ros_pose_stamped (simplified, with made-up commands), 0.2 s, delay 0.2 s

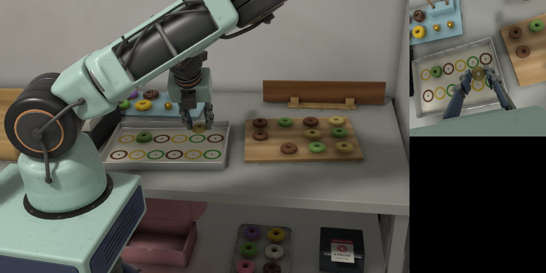R 508 -84 85, 47 8 -88, 15 -99 -1, 38. Camera -559 -437 664, 83 27 -49, 26 -96 -8
pose: {position: {x: 0.5081, y: -0.0839, z: 0.0846}, orientation: {x: -0.966, y: -0.072, z: -0.246, w: 0.021}}
gripper: {position: 0.0379}

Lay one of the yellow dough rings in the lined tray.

pose: {position: {x: 0.4739, y: 0.0152, z: 0.0811}, orientation: {x: -0.968, y: -0.086, z: -0.235, w: 0.026}}
gripper: {position: 0.0374}
